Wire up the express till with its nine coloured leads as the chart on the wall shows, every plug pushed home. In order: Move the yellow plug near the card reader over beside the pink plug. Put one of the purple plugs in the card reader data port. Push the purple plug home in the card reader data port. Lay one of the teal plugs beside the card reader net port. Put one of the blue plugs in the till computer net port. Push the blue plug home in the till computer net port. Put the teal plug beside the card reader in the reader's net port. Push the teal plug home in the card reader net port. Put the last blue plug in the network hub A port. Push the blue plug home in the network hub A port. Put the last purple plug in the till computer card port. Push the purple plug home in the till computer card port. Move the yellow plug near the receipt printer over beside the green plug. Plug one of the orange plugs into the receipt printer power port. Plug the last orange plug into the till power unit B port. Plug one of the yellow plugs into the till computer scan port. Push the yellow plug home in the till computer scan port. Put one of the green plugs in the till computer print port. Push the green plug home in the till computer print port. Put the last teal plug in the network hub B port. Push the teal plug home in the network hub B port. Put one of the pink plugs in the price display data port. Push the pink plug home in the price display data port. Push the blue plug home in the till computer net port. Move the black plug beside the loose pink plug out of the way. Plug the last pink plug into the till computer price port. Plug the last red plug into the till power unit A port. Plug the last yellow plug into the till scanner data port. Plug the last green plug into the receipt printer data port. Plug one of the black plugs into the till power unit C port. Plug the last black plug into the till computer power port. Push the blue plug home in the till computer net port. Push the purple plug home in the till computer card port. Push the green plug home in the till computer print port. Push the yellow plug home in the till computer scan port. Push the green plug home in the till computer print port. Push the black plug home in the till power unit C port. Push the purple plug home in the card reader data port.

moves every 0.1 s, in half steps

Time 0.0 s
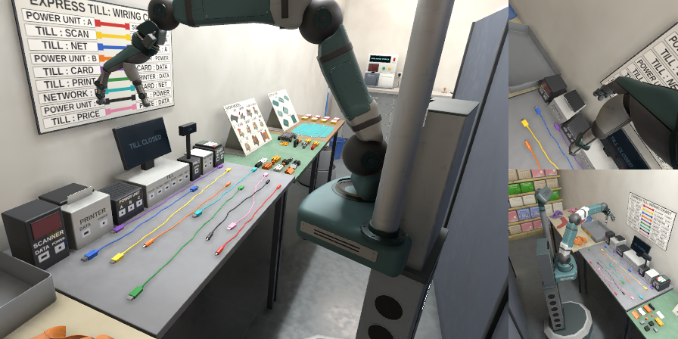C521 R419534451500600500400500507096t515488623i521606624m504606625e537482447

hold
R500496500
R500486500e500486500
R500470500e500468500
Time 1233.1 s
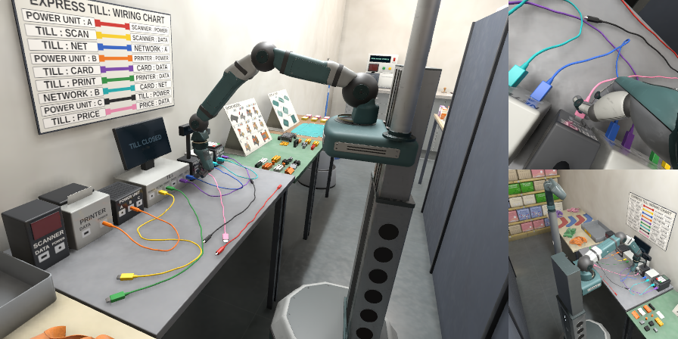C521 R447627561453582531570557457000t553549613i520538615m505537570e510505539

R496498501
R496500501
hold
hold
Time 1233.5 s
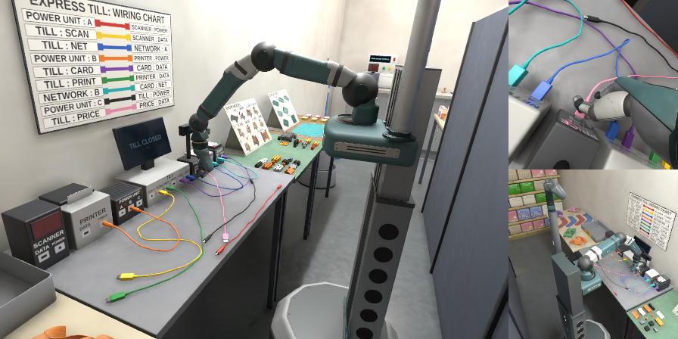C521 R447627561453582531570557457000t553549613i520538616m505537570e510505539

hold
Rt488505501i501515507
Rt484505502i502522509
Rt482505502i501524509
Rt482503503i495520506
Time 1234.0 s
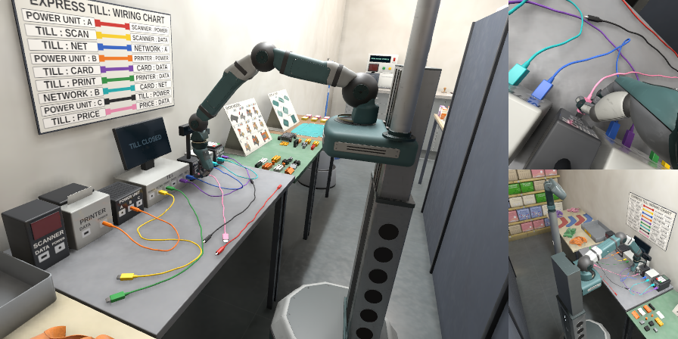C521 R446627561453582531570557457000t548552613i521553623m505537570e509505539

Rt484503502i495502500
Rt492502500i497487496
hold
hold
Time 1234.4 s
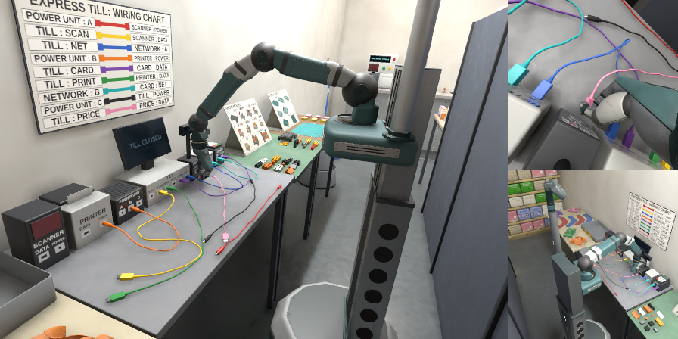C521 R446627561453582531570557457000t537551616i515564625m505536570e509505539

Rt507503497i502491498
Rt510503496i501493498
Rt512503496i501496499
Rt508500497i499502500
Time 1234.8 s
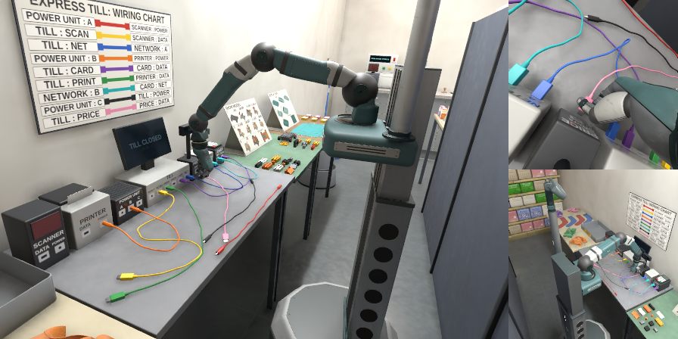C521 R446627561453582531570557457000t546552613i516558624m506536570e509505539

Rt499501499i500497499
Rt493500501
R500498500t491501502
R501488498
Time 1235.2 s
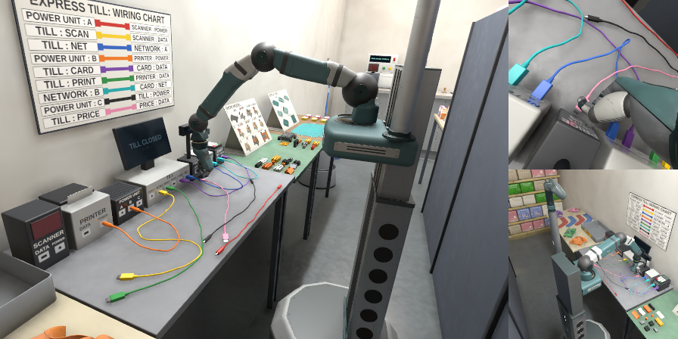C521 R446627561453582531570557457000t544553613i516556623m506536570e509505539

R503480495
R510480489500500502500
R516484484
R521482476501502504500t499500500
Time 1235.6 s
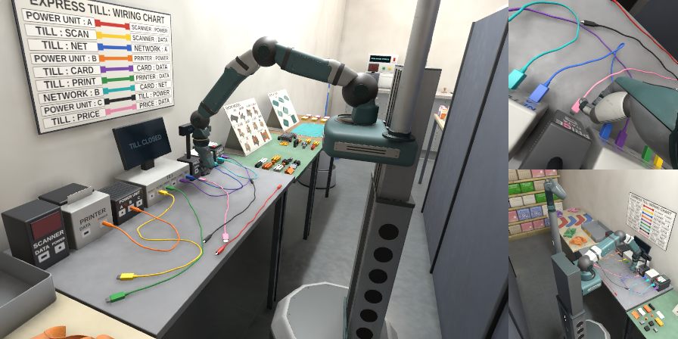C521 R448624559452582531570557457000t541554613i516556623m506536570e511500538

R526482471501502504500
R526484471501502504500
R521488478501502504500
R512494489
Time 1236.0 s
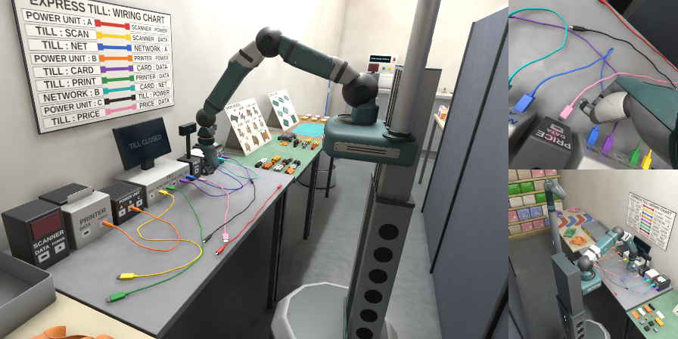C521 R453620553450580533567560456000t541554613i516556623m506536570e513492535

hold
hold
Rt499501500i501499500
Rt505499502i504489496
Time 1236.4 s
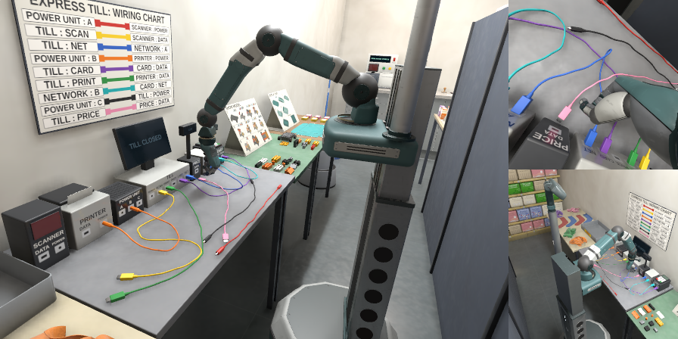C521 R454620552450580533567560456000t540554613i517556623m506536570e513492534

Rt510499501
hold
Rt509500498
Rt506501498
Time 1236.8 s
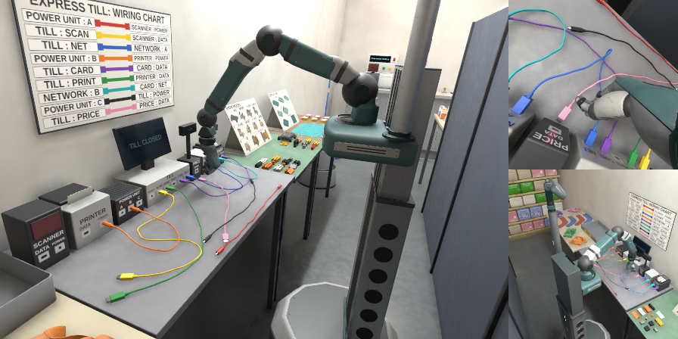C521 R454620552450580533567560456000t549553615i520545619m505537570e513492534

hold
hold
hold
hold
R489514513
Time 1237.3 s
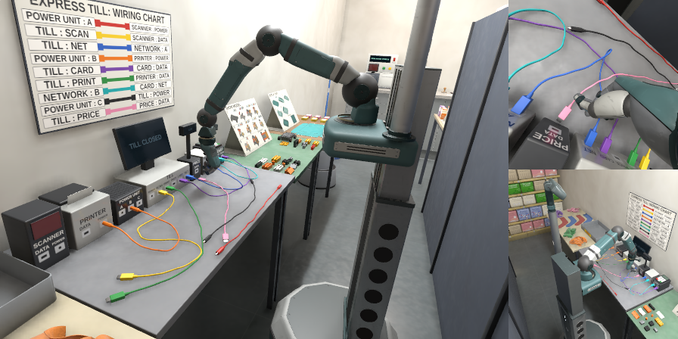C521 R453620553450580533567560456000t554554613i520545619m505537570e513492534

R477530524500502500500
R473542532500504500500
R472542530500504500500
R481538521
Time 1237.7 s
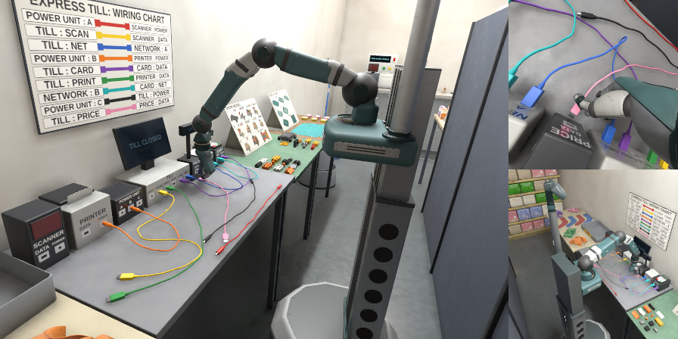C521 R448628559451580534566560455000t554553613i520545619m505537570e510502538

R490532511
R498524507
R501518506
hold
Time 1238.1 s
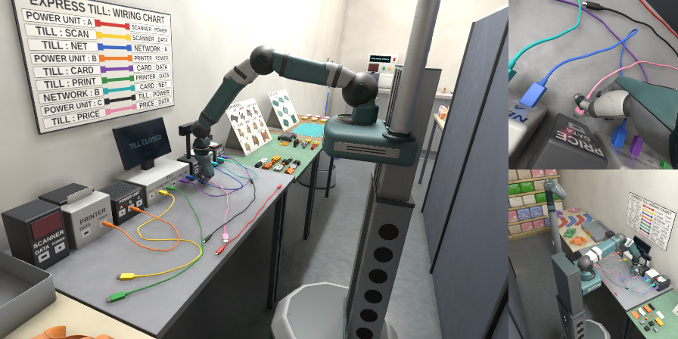C521 R447633560451580534566560455000t555553613i520545619m505537570e509507539

R502502500
Rt499499499
Rt500497499
Rt500495501
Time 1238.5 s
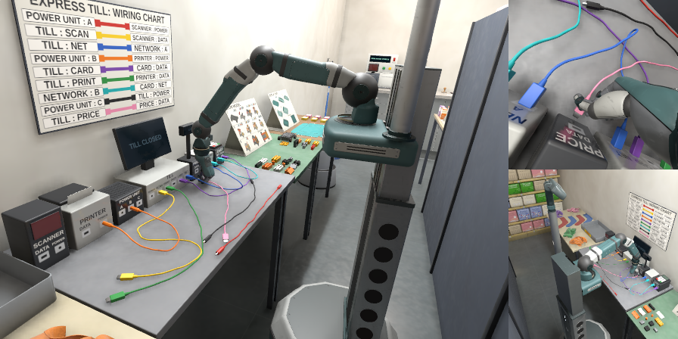C521 R447633560451580534566560455000t554552612i520545619m505537570e509507539

R500502500t500498501
Rt500503499
hold
Rt499503499i500501501
Rt500502499
Rt500501500
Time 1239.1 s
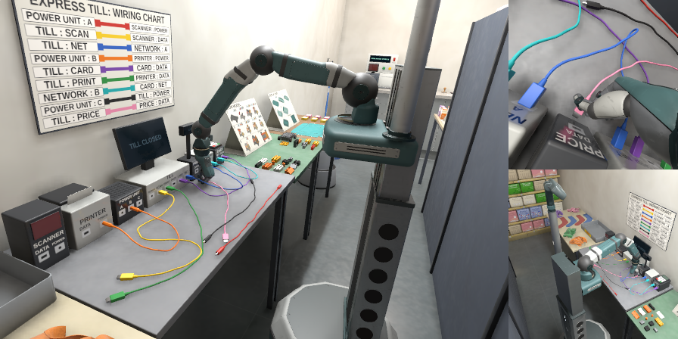C521 R447633560451580534566560455000t555552612i520545619m505537570e509508539

Rt492499503
Rt492497503
Rt492496504
hold
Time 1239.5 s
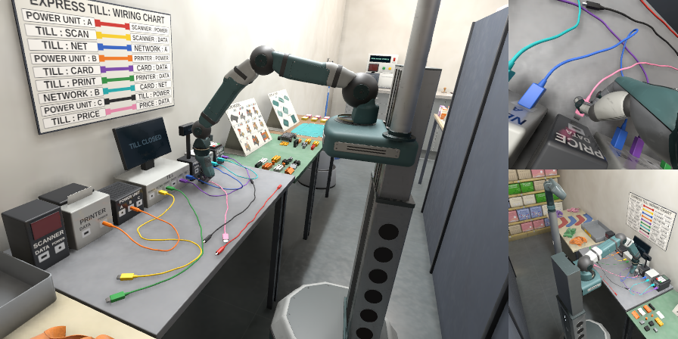C521 R447633560451580534566560455000t550549614i520545620m505537570e509508539

Rt497499501
Rt497500501
Rt497501500
Rt497503500i501501500
Rt497505499
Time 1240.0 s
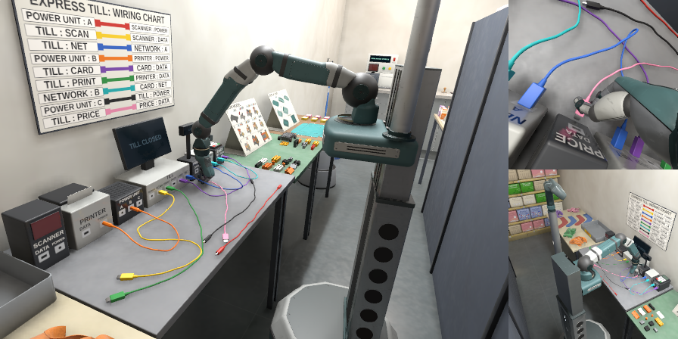C521 R447633560451580534566560455000t550549614i520545620m505537570e509508539

Rt497506499i501502500
hold
hold
R504494499
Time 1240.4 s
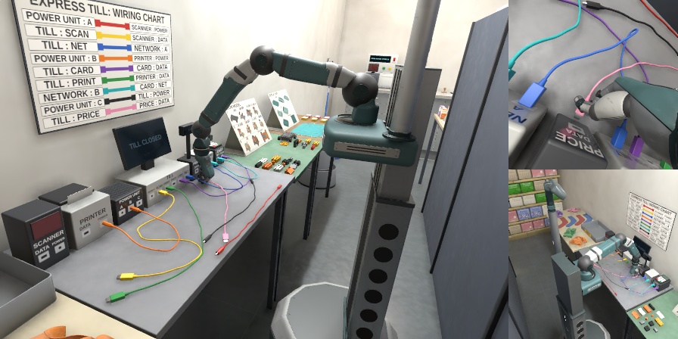C521 R447633560451580534566560455000t551551614i521546619m505537570e509508539

R508488498
R510480498500502500500
R513476495
R517476494500504500500
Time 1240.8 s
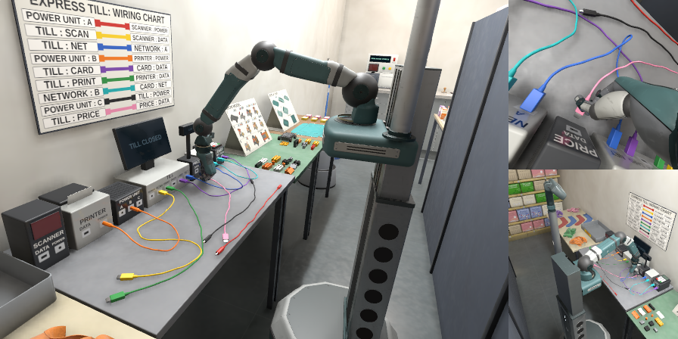C521 R449630559451580534566560454000t551553613i521547620m505537570e510503538

R521474493500506500500
R525474492500508500500
R529474491500510500500
R533474492500512500500
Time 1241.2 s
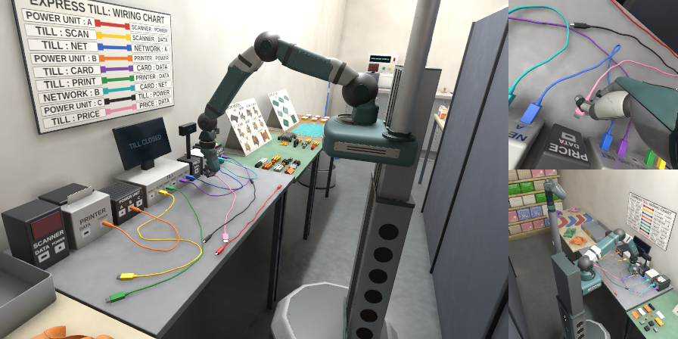C521 R455624558453580537563560451000t551553613i521547620m505537570e512495537

R538474495500514500500
R541476498500518498500
R545478499500520498500
R546480501500520500500
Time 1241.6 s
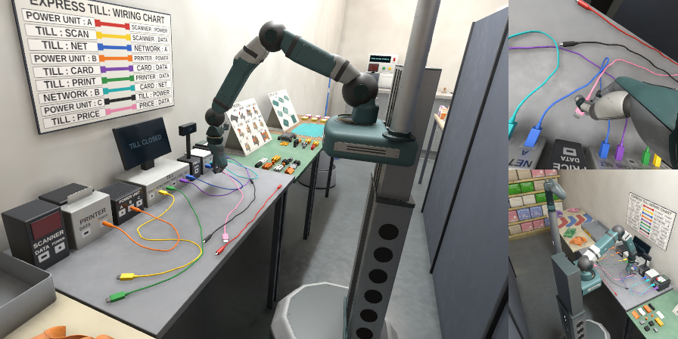C521 R462619557457580542557560444000t551553613i521547620m505537570e516487537

R546480501500520500500
R546480501500522500500
R546482503500524498500
R545488505500528498500
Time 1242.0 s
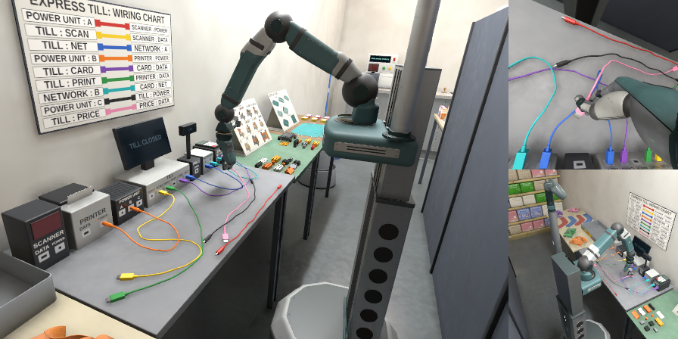C521 R474615558465580549546560435000t551553613i521547620m505537570e520480537

R543494506500532500500
R541496508500532500500
R541498508500532498500
R539498509500534498500
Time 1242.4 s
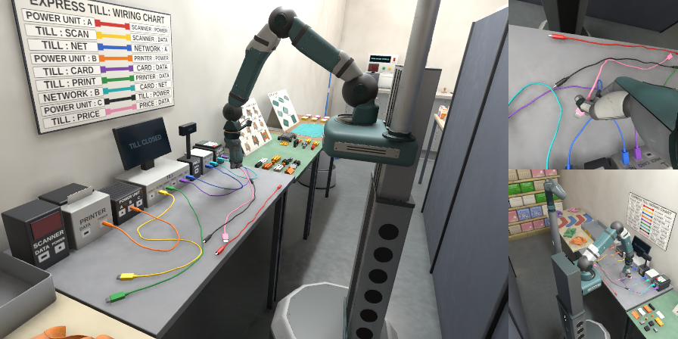C521 R484614559478580556530560426000t551553613i521547620m505537570e523477539

R537500509500534500500
R537500509500534500500
R539500509500534500500
R541502506500534500500
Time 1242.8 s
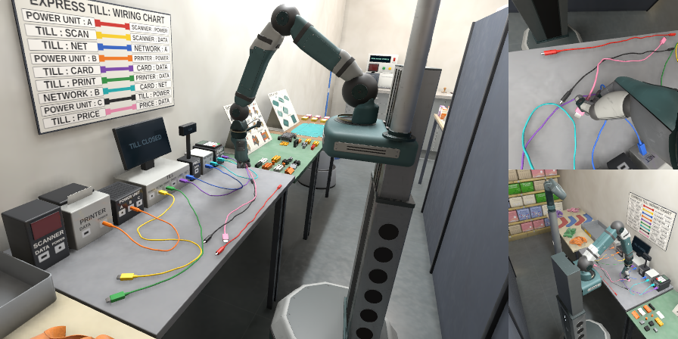C521 R492614561493580560510560421000t551553613i521547620m505537570e525474541

R542506504500532498500
R543510500500532498500
R544514495500532498500
R546518493500530498500
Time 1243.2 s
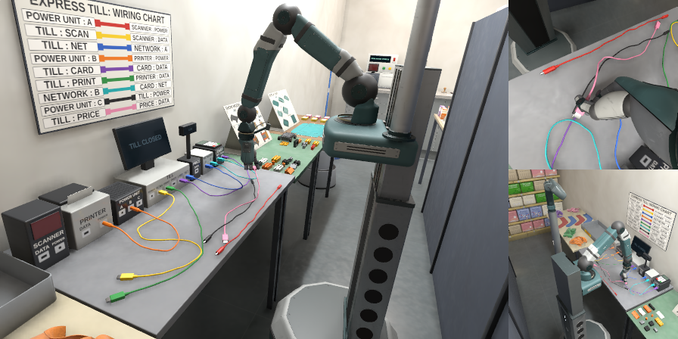C521 R502616561508580559491560420000t551553613i521547620m505537570e527474543

R546518493500530498500
R546518495500530498500
R544518495500530498500
R542516494499528496500
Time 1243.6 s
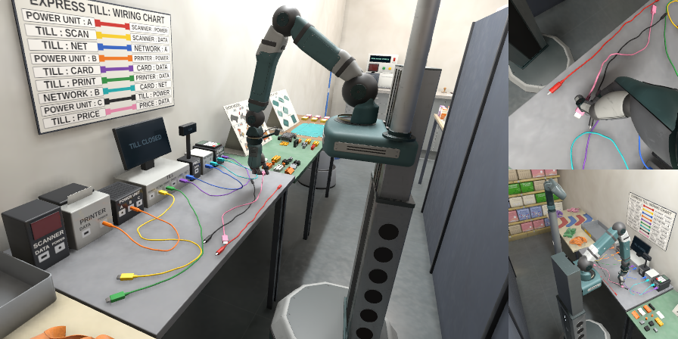C521 R513620560523580556474560424000t551553613i521547620m505537570e526475545

R536512495500524498500
R522508497500514498500
hold
R500500500
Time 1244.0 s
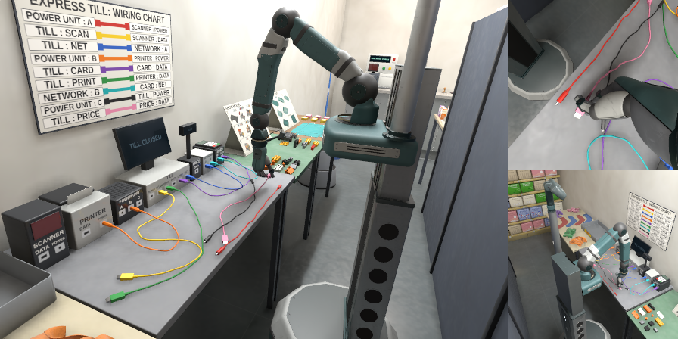C521 R518621559530580553467560428000t551553613i521547620m505537570e526476546

R500500500500500500500
hold
R502500501
R515508500500502500500
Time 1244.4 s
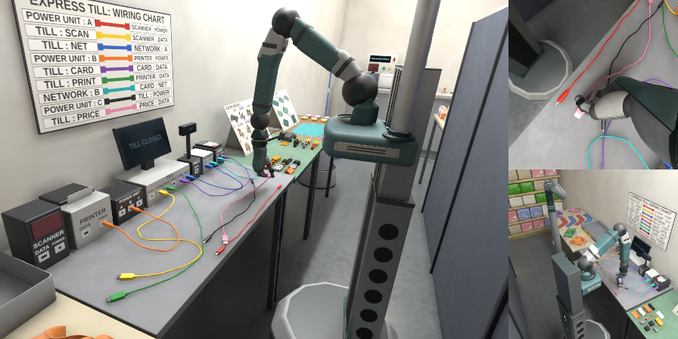C521 R518621559530580552466560428000t551553613i521547620m505537570e526476547

R527516501500506500500
R535522501500506498500
R537522501500504498500
R537522501500504498500
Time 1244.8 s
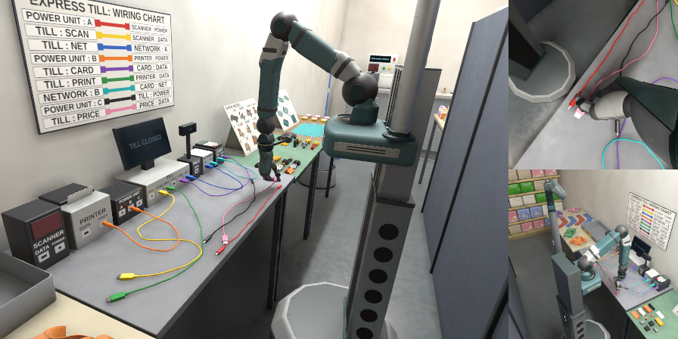C521 R526626559533580551464560429000t551553613i521547620m505537570e525479550

R533520500500504498500
R521518501500504498500
R511518501
hold
